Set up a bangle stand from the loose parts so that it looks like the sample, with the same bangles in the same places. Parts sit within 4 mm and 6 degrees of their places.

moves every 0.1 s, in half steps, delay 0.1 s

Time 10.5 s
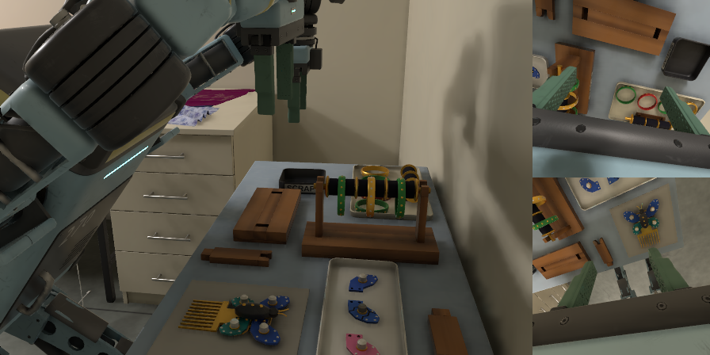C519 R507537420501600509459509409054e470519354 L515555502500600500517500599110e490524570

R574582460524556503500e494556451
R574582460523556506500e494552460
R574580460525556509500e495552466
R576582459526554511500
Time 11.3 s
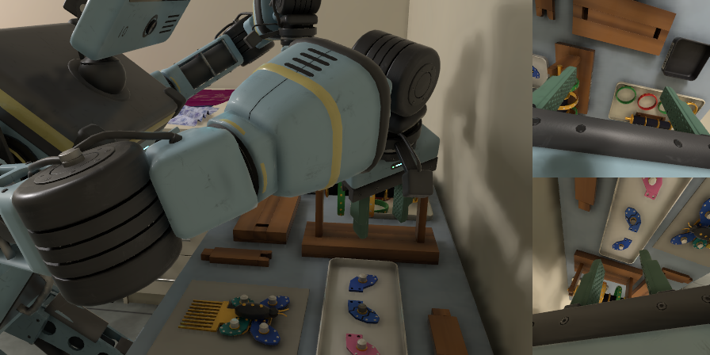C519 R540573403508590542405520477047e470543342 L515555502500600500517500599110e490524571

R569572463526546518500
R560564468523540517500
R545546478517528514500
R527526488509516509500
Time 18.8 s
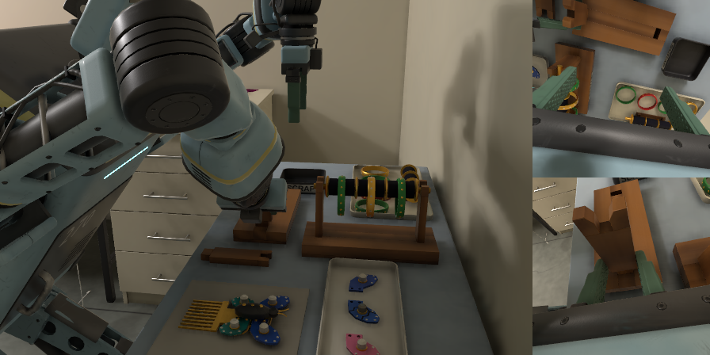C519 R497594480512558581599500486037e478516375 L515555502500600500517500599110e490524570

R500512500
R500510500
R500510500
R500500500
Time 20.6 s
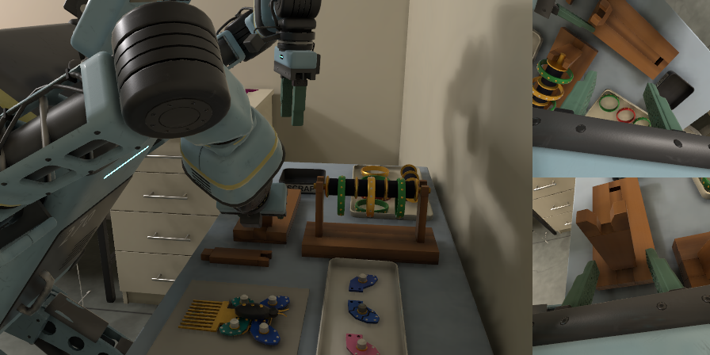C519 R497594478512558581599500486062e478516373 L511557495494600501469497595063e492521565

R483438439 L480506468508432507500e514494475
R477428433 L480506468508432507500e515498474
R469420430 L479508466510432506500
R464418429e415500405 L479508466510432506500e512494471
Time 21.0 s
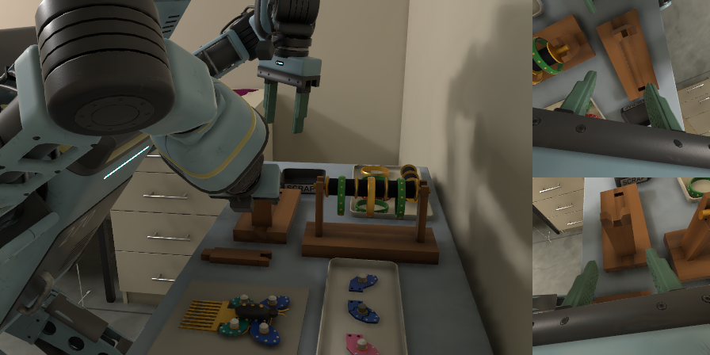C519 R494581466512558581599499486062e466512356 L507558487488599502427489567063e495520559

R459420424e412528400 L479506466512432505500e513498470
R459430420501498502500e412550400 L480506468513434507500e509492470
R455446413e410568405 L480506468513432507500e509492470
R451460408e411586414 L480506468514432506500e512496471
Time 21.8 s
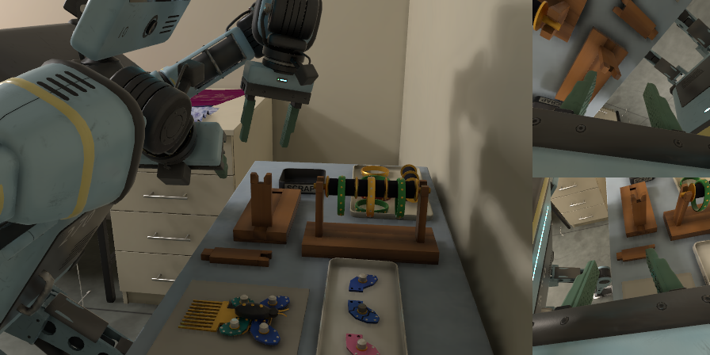C519 R473558424512557581599499486062e420543316 L497561472475597505409478465063e501518544

R447528394 L480532468521434505500e514510467
R449536398 L480548468521434505500e517518468
R454542407 L479572466522434504500e521530468
R462540421 L482586467522436504500
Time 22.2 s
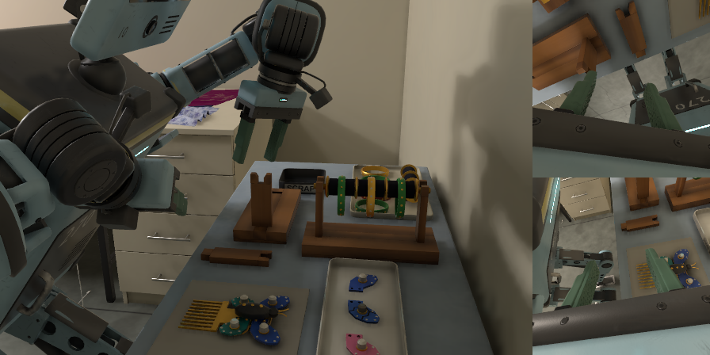C519 R462564401512557581599499486062e391557316 L493570464469595506438484423063e505522537

R471532443 L484586470522440502500
R483520464 L486576474519448501500
R493510483 L488554482513464502500
L494534489508478502500
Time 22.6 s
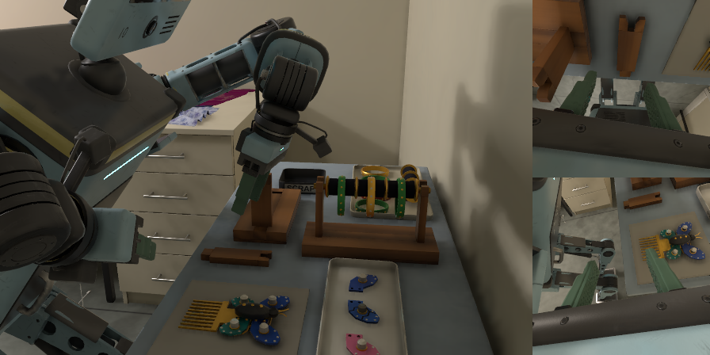C519 R457570390512557581599500486062e381561319 L489588458464593507475497403063e508526531

L497514495504490500500
R500500500 L499504498
hold
hold
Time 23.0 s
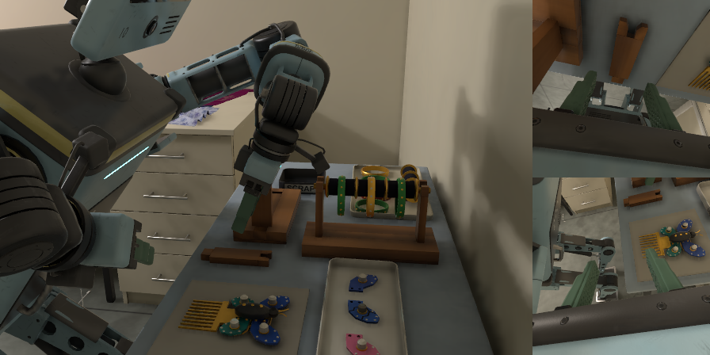C519 R457570390511558581599500486062e381561319 L489591457463593507482500402063e508526529

L498508501
L494520501
L488536502
L483548502
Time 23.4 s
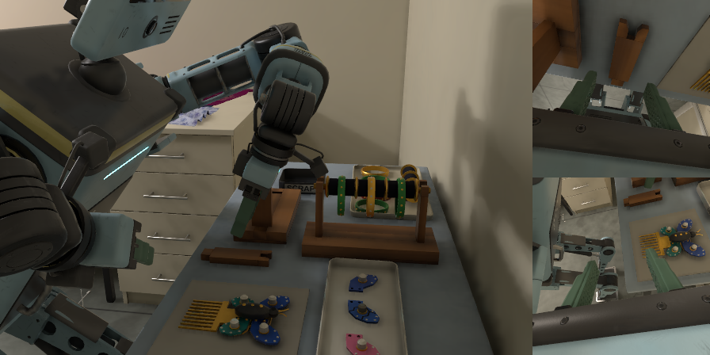C519 R457570390511558581599500486062e381561319 L488594457463593507482500402063e508527529

L482556501498500501500
L483554502
L488540502e503510494
L492524502e502504499
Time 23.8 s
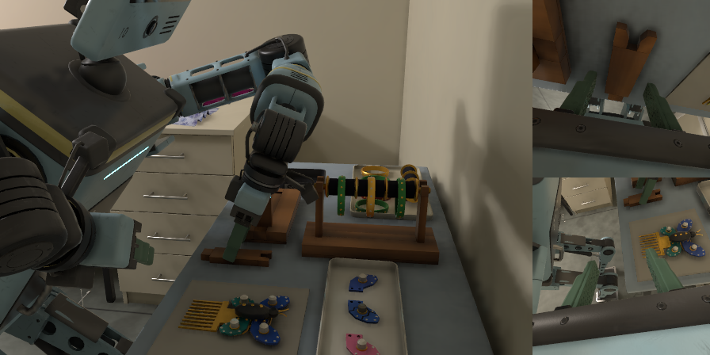C519 R457570390511558581599500486062e381561319 L484606458463593506482499402063e510533528

L496512500e501502497
Le501502502
hold
L500498500500498500464
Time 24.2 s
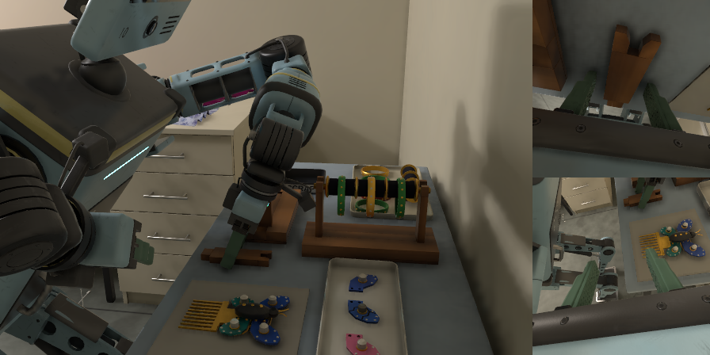C519 R457570390511558581599500486062e381561319 L483607458463593506482499402063e510533528

hold
L500500500
hold
hold
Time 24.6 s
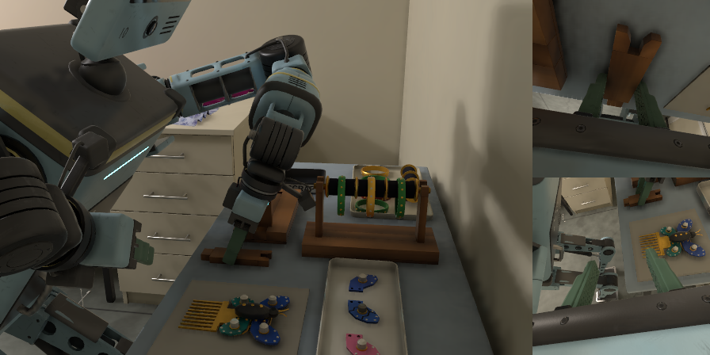C519 R457570390511558581599500486062e381561319 L483607458463593506483499402037e510533528

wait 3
L500486500
L500470500
L500444504497502499500
L503422510493506499500
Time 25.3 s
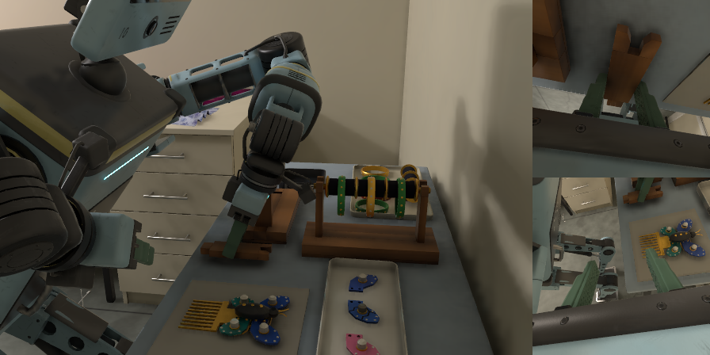C519 R457570390511558581599500486062e381561319 L483601458463593505482498402037e509530530

L504404520485512501500
L508394532476518502500
L510390540470522500500
L512392543468524499500e477504583
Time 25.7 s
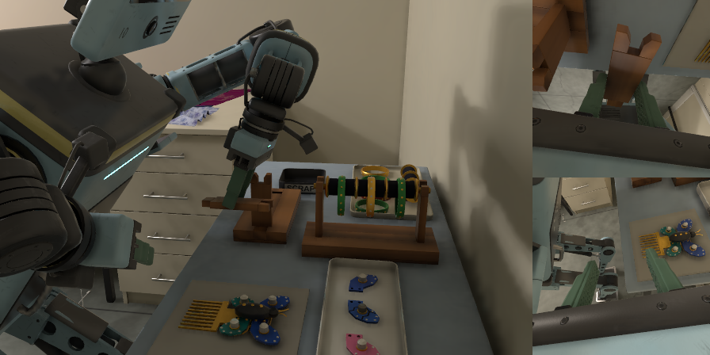C519 R457570390511558581599500486062e381561319 L485578464463593494470482406037e504525545

L514404547464528497500e477520583
L518424550459530495500
L520448558452532492500
L522470566449534486500
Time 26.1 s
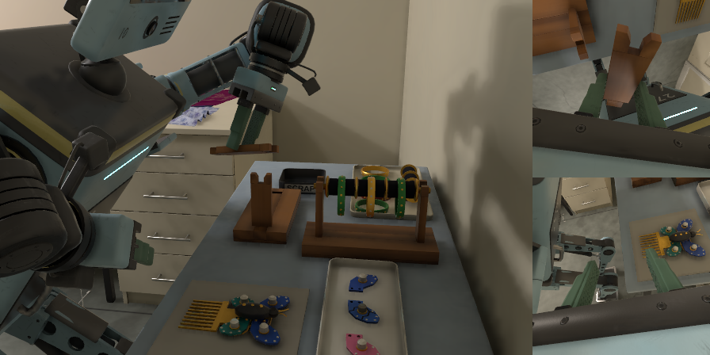C519 R457570390511557581599500486062e381561319 L489561475464589473450457425037e498531564

L523494567448536483500
L524510569446536479500
L525524571446534475500
L524532569447532469500e403556586
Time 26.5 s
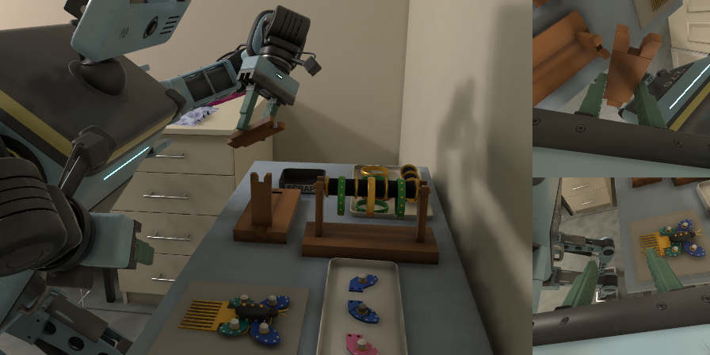C519 R457570390511558581599500486062e381561319 L493561489467580450429444457037e488543581

L524536569448528467500e393544576
L524536569450526466500e393534562
L523534567452524462500
L524532566453520459500
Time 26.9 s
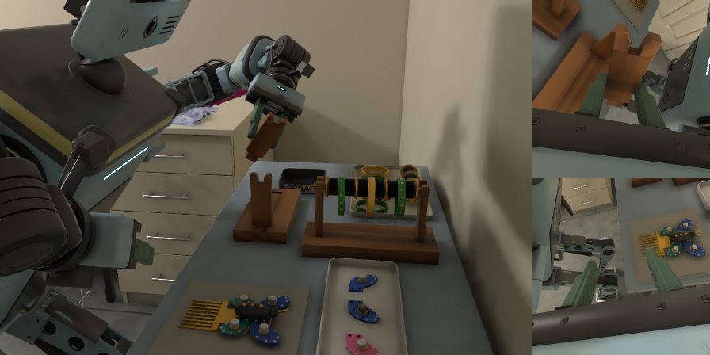C519 R457570390511558581599500486062e381561319 L499570506474562426409458497037e460554600

L523536565455518458500
L523542565457516457500
L522546558463512461500
L517552543474508469500
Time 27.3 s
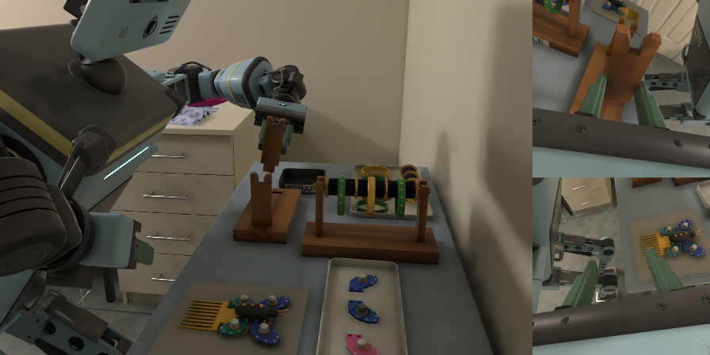C519 R457570390511558581599500486062e381561319 L503579520481543412402489516037e445555604

L510550527484504479500
L504538512493502490500
L501522502
hold
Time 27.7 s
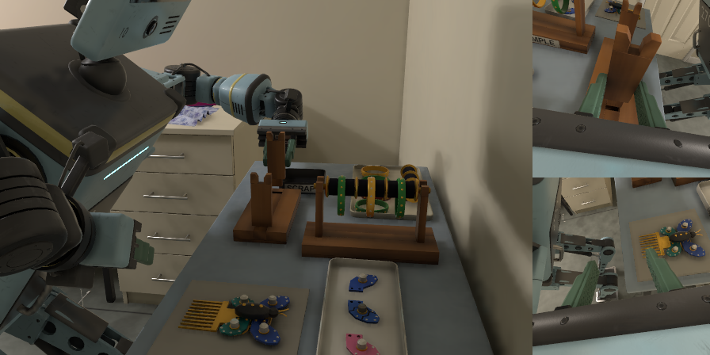C519 R457570390511558581599500486062e381561319 L505587523483537409402500518037e444555604

hold
hold
L500500500
L500506500
L500510500
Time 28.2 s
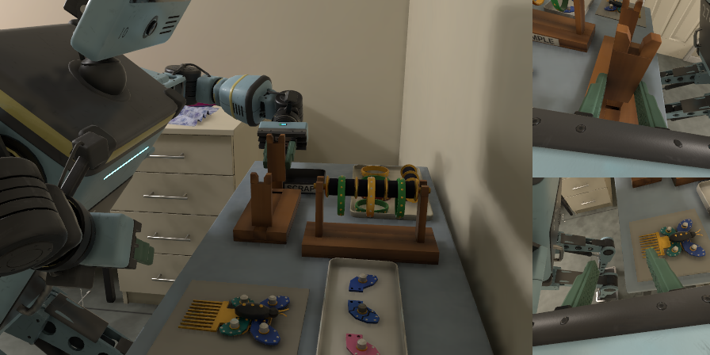C519 R457570390511558581599500486062e381561319 L505587523483538409402500518037e444555604

L500510500500498500500
L500510500
L500512500
L500512500
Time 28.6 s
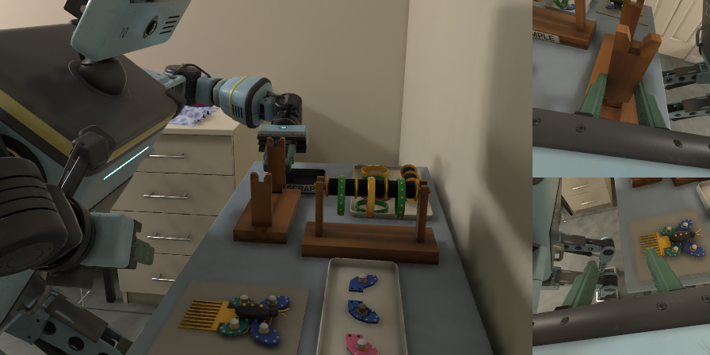C519 R457570390511558581599500486062e381561319 L505590523484538409401500517037e444555604

L500512500
L500512500
L500512500
L500512500
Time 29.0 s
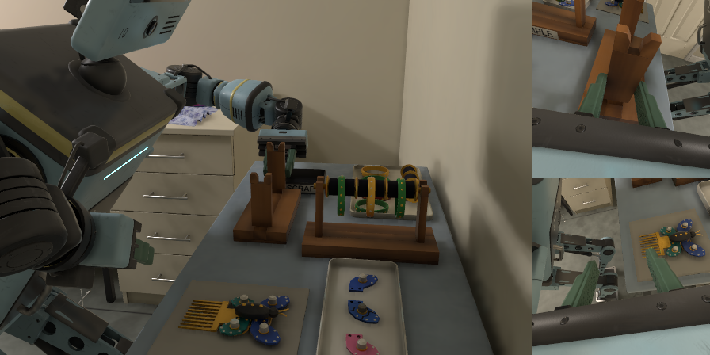C519 R457570390511558581599500486062e381561319 L505592523484538409402500517037e444555604

L500510500
L500510500
L500510500
L500500500
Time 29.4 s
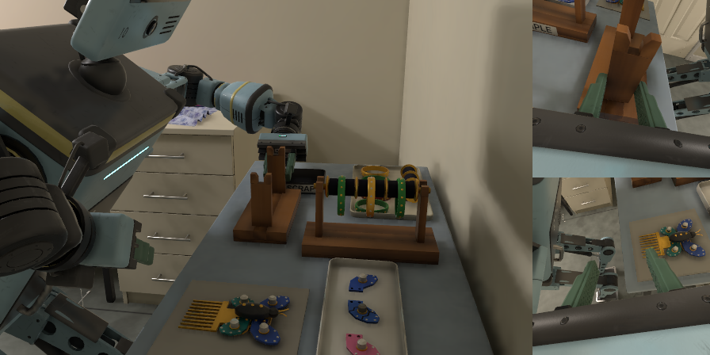C519 R457570390511558581599500486062e381561319 L505594523484538409401500517037e445555604

hold
hold
hold
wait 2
R500498500498500501500 L500500500500500500525
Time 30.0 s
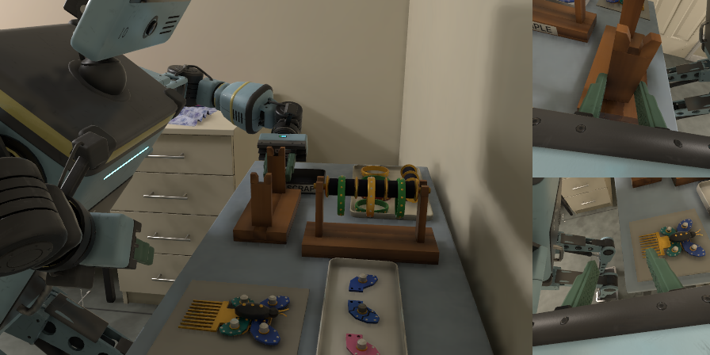C519 R457570390511558581599500486062e381561319 L505594523484538409401500517037e445555604

R499496498494500501500
R501492497486500503500
R501486497481500503500 L501500502
R500484496477500503500 L501496506
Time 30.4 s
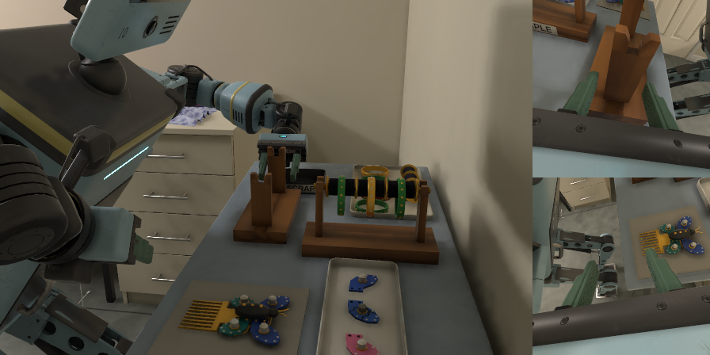C519 R457569389510564577599501486062e385559317 L505594523484538409401500517062e445555604

R500482496473500505500 L503490514
R500480496472502506500 L505482527
R499480494472502504500 L507476537
R499482494475500504500 L507472542
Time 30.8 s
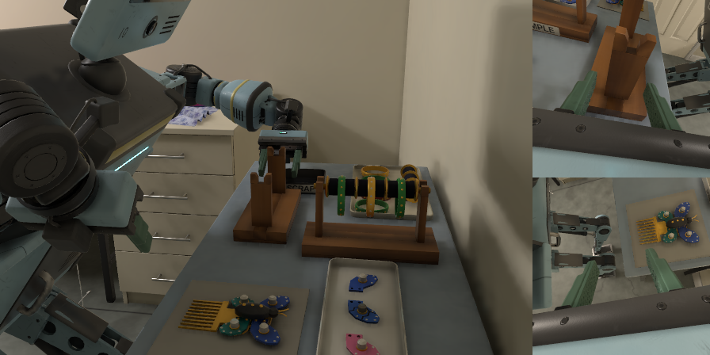C519 R457565388509576564599501485062e392555316 L505592526484538409401500517062e444555604

R500484496478500505500 L507472542
R501488497484500504500 L507480530
R499494498491500500500 L505488518
R499498498496500500500 L502494508
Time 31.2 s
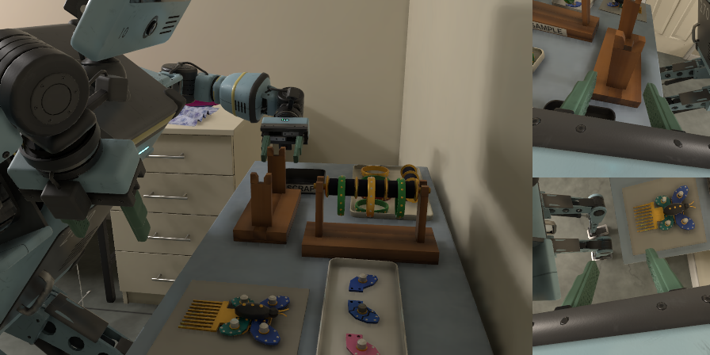C519 R457561388507586550599501484062e402551314 L507587535484538409401500517062e442554604

hold
hold
hold
hold
B500503500
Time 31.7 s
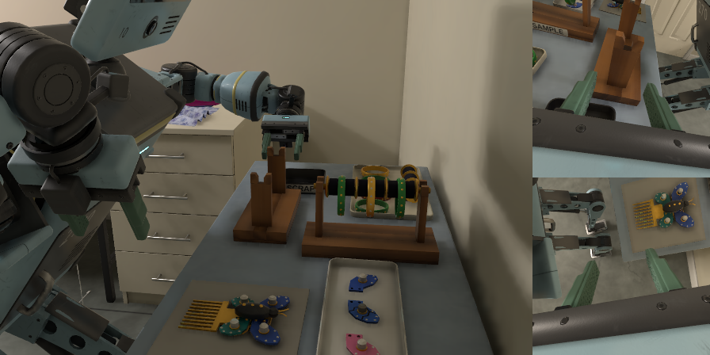C519 R457561387507587549599501484062e402550314 L507586536484538409401500517062e441554604

B500506500
B501510500
B501513500
B501516500
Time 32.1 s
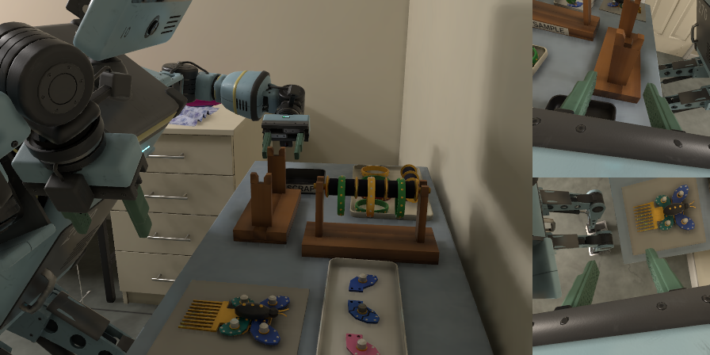C519 R457561390507587550599501484062e403550317 L507586538484538409401500517062e442554607

B501518500
B501521500
B501524500
B501526500
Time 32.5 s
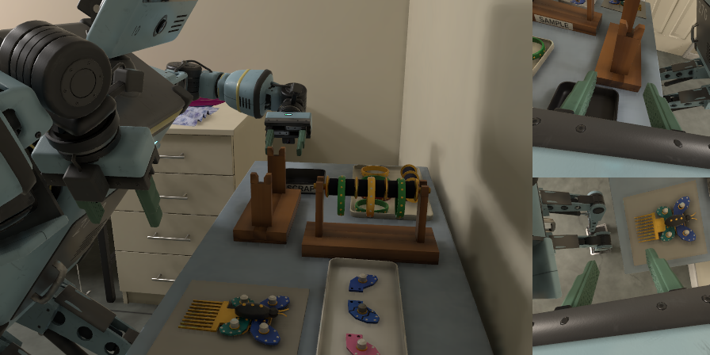C519 R459561397507587550599501484062e404550324 L509586545484538409401500517062e444554614

B502528500
B502530500
B502533500
B502535500
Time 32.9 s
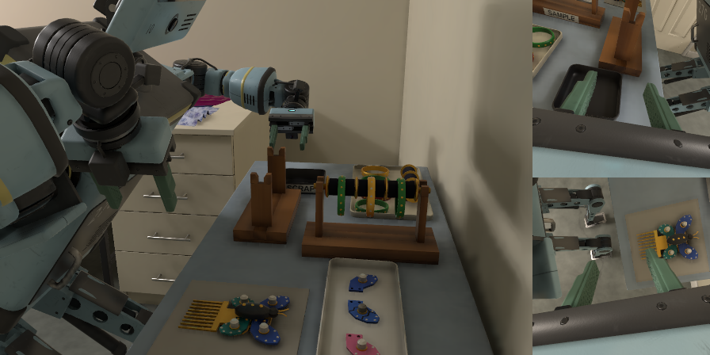C519 R462561411507587550599501484062e408550340 L512586559484538409401500517062e447554630

B502536500
B502537500
B502538500
B502538500
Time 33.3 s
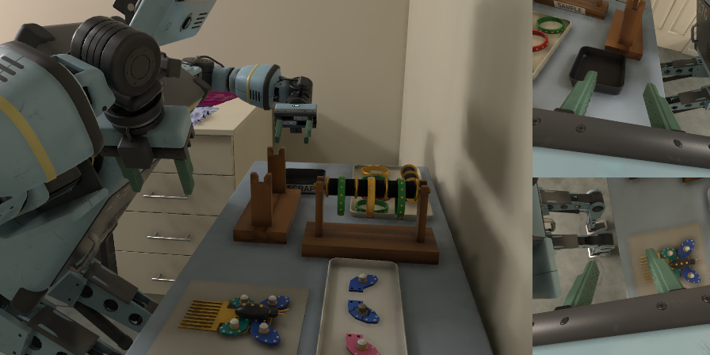C519 R466561426507587550599501484062e412550355 L516586575484538409401500517062e451554645

B502539500
B502539500
B502539500
B502539500
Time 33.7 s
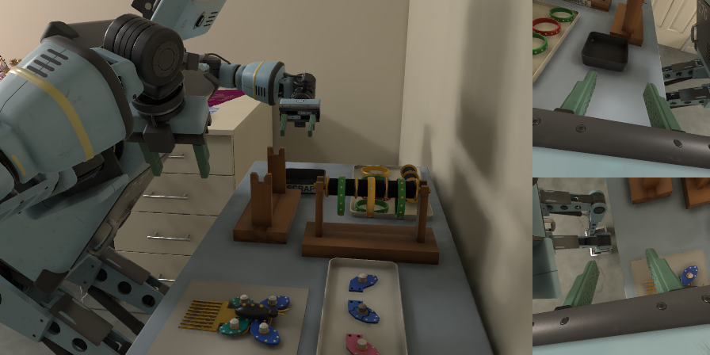C519 R469561443507587550599501484062e415550372 L520586591484538409401500517062e455554662

B502539500
B502538500
B502536500
B502535500
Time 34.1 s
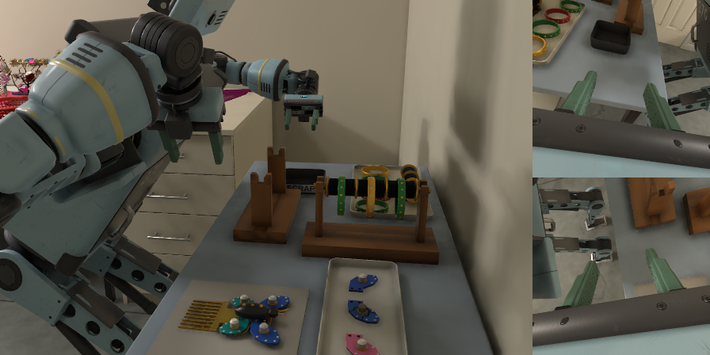C519 R473561460507587549599501484062e419550388 L523586608484538409401500517062e458554678

B502534500
B501531500
B501529500
B502527500
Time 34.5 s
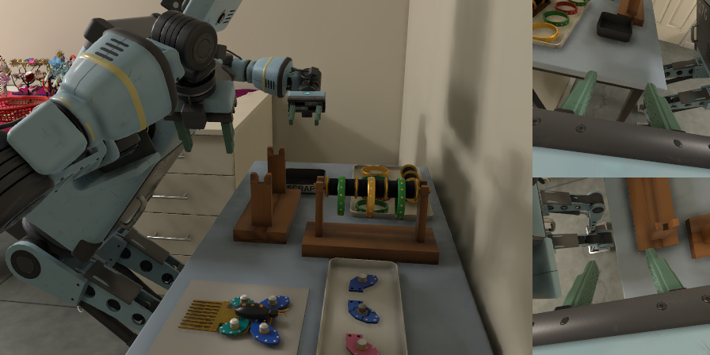C519 R476561472507587549599501484062e421550399 L526586620484538409401500517062e461554689

B502526500
B501523500
B501520500
B501517500
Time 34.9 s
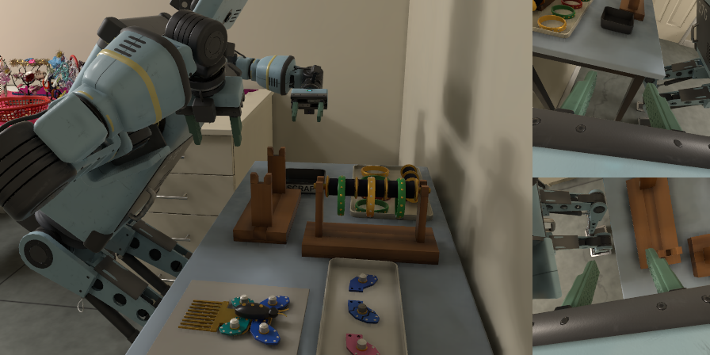C519 R479561484507587549599501484062e424550412 L529586632484538409401500517062e464554702

B501514500
B500511500
B500508500
B500505500
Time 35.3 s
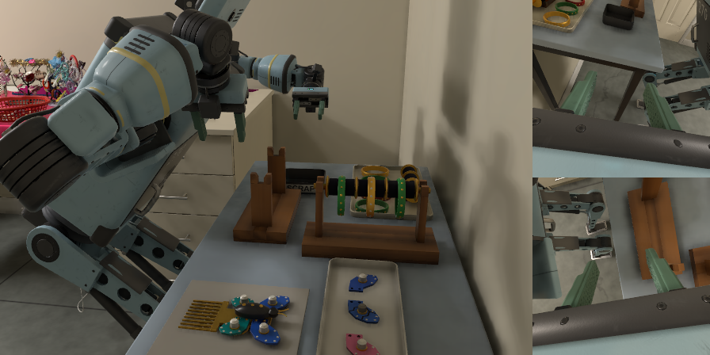C519 R480561489507587549599501484062e425550416 L530586638484538409401500517062e465554706

hold
hold
hold
hold
